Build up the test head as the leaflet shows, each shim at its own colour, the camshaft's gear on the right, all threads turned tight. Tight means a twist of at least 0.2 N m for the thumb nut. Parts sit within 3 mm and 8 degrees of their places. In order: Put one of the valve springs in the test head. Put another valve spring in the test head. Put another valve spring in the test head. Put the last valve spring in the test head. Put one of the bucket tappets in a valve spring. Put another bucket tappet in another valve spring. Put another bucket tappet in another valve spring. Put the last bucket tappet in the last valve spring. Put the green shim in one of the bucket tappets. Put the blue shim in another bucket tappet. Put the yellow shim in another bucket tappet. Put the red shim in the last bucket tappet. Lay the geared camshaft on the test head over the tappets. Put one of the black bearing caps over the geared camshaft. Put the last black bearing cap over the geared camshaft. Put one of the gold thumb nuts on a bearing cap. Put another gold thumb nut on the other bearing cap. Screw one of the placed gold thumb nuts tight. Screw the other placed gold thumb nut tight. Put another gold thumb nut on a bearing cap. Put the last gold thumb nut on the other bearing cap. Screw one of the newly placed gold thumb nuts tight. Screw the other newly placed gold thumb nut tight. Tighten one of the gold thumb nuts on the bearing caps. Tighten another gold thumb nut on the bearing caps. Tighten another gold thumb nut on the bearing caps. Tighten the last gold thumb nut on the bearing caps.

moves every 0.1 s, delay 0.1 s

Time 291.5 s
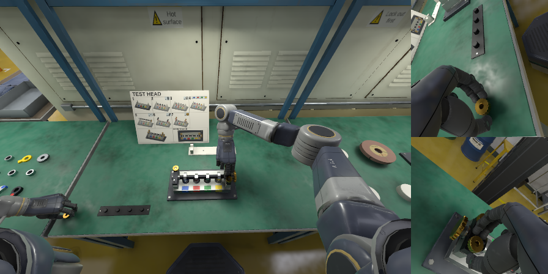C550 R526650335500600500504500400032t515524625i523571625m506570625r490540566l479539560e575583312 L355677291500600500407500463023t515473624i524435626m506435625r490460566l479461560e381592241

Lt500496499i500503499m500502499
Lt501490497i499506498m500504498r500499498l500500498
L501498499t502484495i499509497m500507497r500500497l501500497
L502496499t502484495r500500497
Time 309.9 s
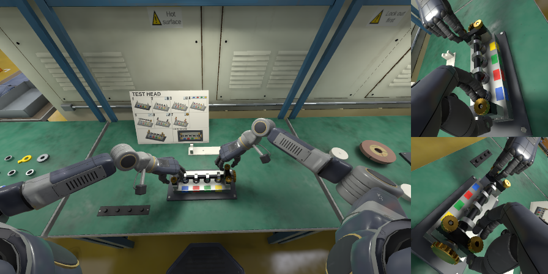C550 R525650335500600500406500467032t515523624i524570625m506570625r490541566l479540559e600595293 L468650318500600499412499452031t515476624i524430625m506430625r490459564l478461559e383593259

R500499499500458500500 L500499500501458501500
R500500499500454500500 L499500500500454501500
R500500499500450500500 L499500501500449500500
R500500499500447500500e458482528 L500500501501446501500
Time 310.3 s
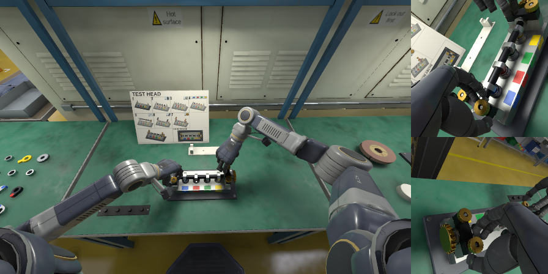C550 R525650335500600500446500416032t515523624i524570625m506570625r490540566l478539560e585590306 L469650318500600500461500408031t515476624i524430626m506430625r490459566l479461559e396615250

R501500499501448499500t500503500i500496500m500497500 L500500500500447501500t500498501i500504500m500503501
R501499500501466500500t500505500i500495500m500495500 L500500498500465501500t500496501i500506500m500504501
R500499499500487500500i500495500 L500501496499486501500t500495500i500506500m500505500
Rt500504500i500496500m500496500 Li500502499m500502499
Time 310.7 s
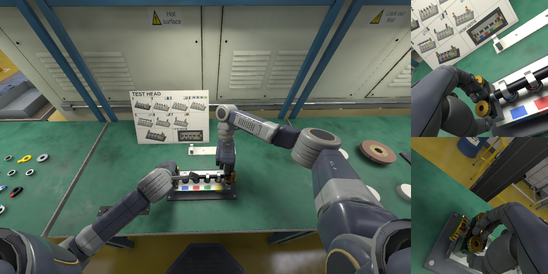C550 R525650335500600500504500400025t515527624i524566625m506566625r490540566l478539560e575585311 L469650319501600501521500402025t515474625i524434626m506433626r490459566l479461559e414628250

R500500499500503500500t501509498i499495499m500496499l501500499 L500501499500503501500t501486496i499507498m500507497r500500499l500499499
R501500499500522500500t502523492i498489496m500490496r500500497l501501498 L500501500500522501500t502481494i498510497m500509496r500500497l501500497
R501500499500542500500t504532486i498484494m500486493l501500497e529511485 L499500499500543501500t501483495i499508498m500508498l501499497
R500500499500552500500t504527489i498487495m500488494r500500497l501500497 L499500499500552501500t501480494i499508498m500508498r500500497
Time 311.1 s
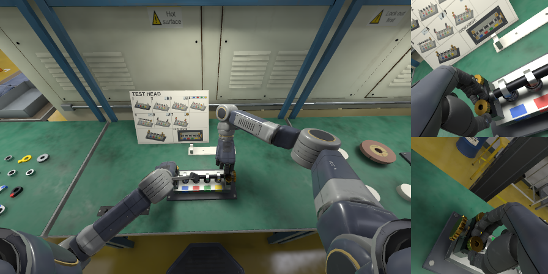C550 R525650335500600500491500400019t514530624i523564625m506564625r490540565l479539559e577587310 L469650319500600500509500400019t516471624i524437625m506436624r490459564l479461558e409625250

R500499498500553500500t505524491i498487496m499489495r500500497l501500497e541516472 L499501498500553500500t500478493i499509497m500508497r500500497l501500498
R500499498500550500500t506522493i498489497m499490497 L499500498500550499500m500509496l500500498
R500499499500546500500t506520494i498490497m499492497r500500497l500500498 L500500499499546499500t500482494i498508498m500508497r500500497l500500498
R500499499500544501500t506516496i498492498m500494498l500500498e529514467 L500500499500543500500t500486495i498507498m500507497l500500498e483451530
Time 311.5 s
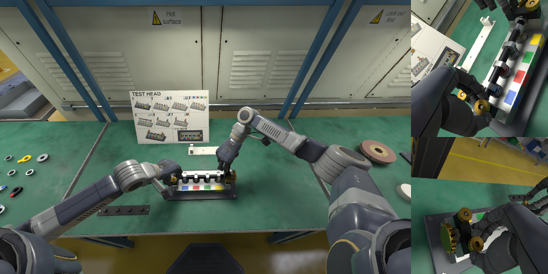C550 R525650335501600500420501440018t513530624i524563625m506563624r490540561l479539555e596595296 L468650318499600500431499427018t516469624i524437625m506436625r490459560l479460555e385596257

R500499499501543501500t504513496i499494498m500496498r500501497l500500498 L499500500500542500500t500488496i499505498m500506498r500499497l500499498
R500499498501543500500t503510497i499495498m500497499r500501497l500501498 L499500500500543499500t500489497l500499498
R500500498500544500500t502507498i499496498m500498499 L500500500500545499500
R500500498500547500500t503509498i499494499m500497499r500501498l500501499e510520466 L500500500500548499500t500486496i499507499m499507498r499499498l500499499
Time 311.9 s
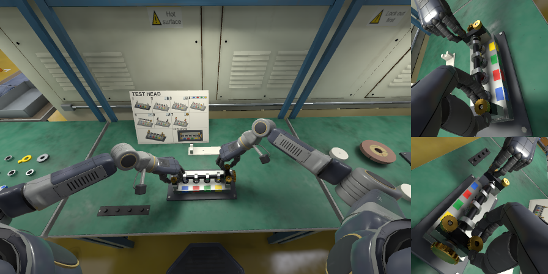C550 R525650335501600500400501500019t514530624i524564625m506563625r490541558l479540552e606600282 L468650318499600500402499482019t516470624i524437625m506436625r490459557l479459552e384587269

R500500498500549500500t503515496i499491498m500494498l500501499 L500500499500550500500t500483495i498508498m499508497l500499499
R500500498500549500500t504520494i498489497m500491497r500502499e496525473 L501500499500549500500m500509497r499499499
R499500498500549500500t504519494m500492497l500501500 L501500499499549500500t500484495m500508497
R499500499500551500500t504517495i498491497m500493497l500501500 L501500499500552500500t499485495i499507498r500499500e535490544
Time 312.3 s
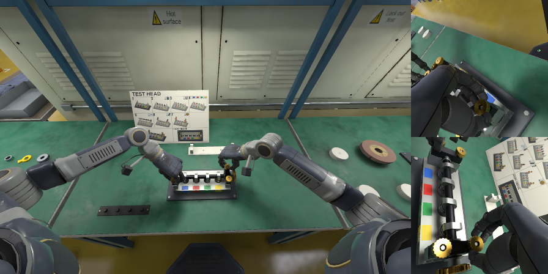C550 R526650335500600499419501559018t514530624i524564625m506563625r490542556l478541551e607608272 L468650319500600501410500544018t516470624i524437625m506436625r490458556l478458551e392587281

R499500499500554500500t504515496i499492498m500495498 L501500499500554500500t499486496i499506499m500506498
R499499499501556499500t504514496i499493498 L501500499500555501500e541487538
R499499499501551499500t503510498i499495499m500497499 L501500499500550501500t499490498i500504499m500504499
R500500499500530499500t501503500i500499500m500499500 L501500499500530501500t500497499i500501499m500501499
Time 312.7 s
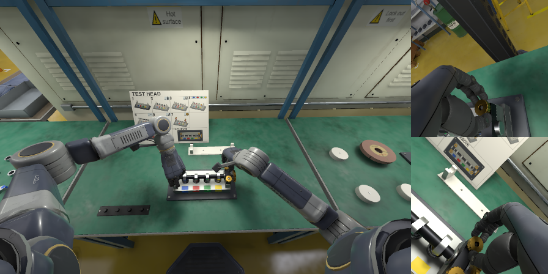C550 R525650335499600500495500600019t514529624i524563625m506563625r490543556l478542551e588625268 L468650319500600500478500597019t516471624i524437625m506437625r490457556l478458551e410582301

R500500499500510499500t501500500i500501500m500501500 L501500499500510500500t500501500i500499500m500499500
Rt501499500i500503500m500502500 Lt500502500i499498500m500498500
Rt501498500i500504500m500504500 Lt499503500i500497500m500496500
Rt501497500i500505500m500505500 Lt499504500i500495500m500495500r500501500
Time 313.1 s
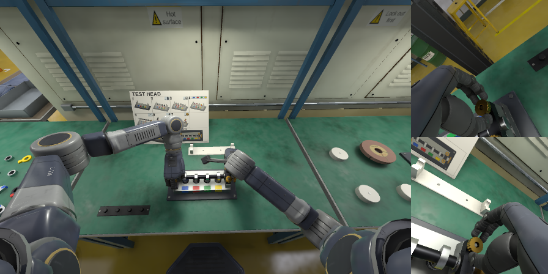C550 R525650335500600500512500599023t513527625i524565625m506565625r490543556l478542551e585626269 L468650319500600500494500600023t516473625i524436625m506435625r490457556l478458551e412582302

Rt501496499m500504500r500500503l500500503 L500500499i500495500r500500503l500500503
Rt501498500m500503500r500499504l501498505 Lr500500504l500501504
R500500499500491500500t501499500i500501500r500498507l501497504 L500499498500491500500r500501504l501503504
R500500499500470500500i500501500l501498504e526489494 L500499498500470500500m500499500r500503504l501502504e480504486
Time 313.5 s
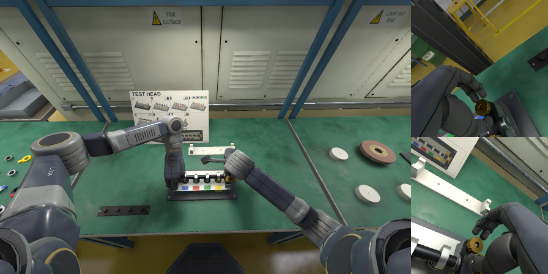C550 R525650335500600500510500599031t514523624i524569625m506570625r490542560l478540555e586626268 L468650318500600500493500600031t516477624i524430625m506430625r490458559l478459554e411582301

R500499499500453500500r500500503l500499504 L500500499500453500500r500502504l500500503
R501499498500447500500m501500500r500500502l500500503 L499500499500448500500r500501505l500500503e464511467
R501499498500448500500 L499499499500448500500r500500502
R501499499500450501500r500499501 L499499499500450500500r500500502e468509460
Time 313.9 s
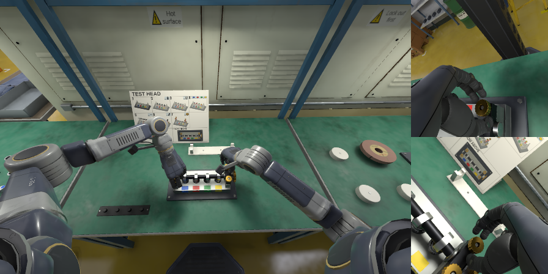C550 R525650335501600500446501584032t515523624i524570625m506570625r490541564l478539559e603613269 L468650319500600500432500574032t516477625i524430625m506430625r490460565l478461559e397586288

R500499500500451501500r500499501 L500499499500452500500l501500501
R500499500500452501500r500499501 L500500499500452500500e476505461
R500499500500452501500 L500500499501452500500
R500498500500453501500 L500499499501454500500e482496468
